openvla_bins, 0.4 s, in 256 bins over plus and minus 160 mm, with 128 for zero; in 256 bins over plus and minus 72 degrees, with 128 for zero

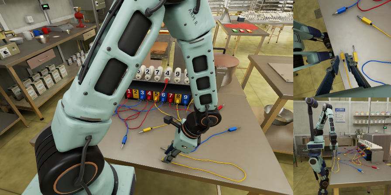R 89 239 613, -31 70 64, 29 -57 77, 25. Base. Camera 1465, -3 -80 -60

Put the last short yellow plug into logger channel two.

129 145 142 129 129 128 46 128 128 128
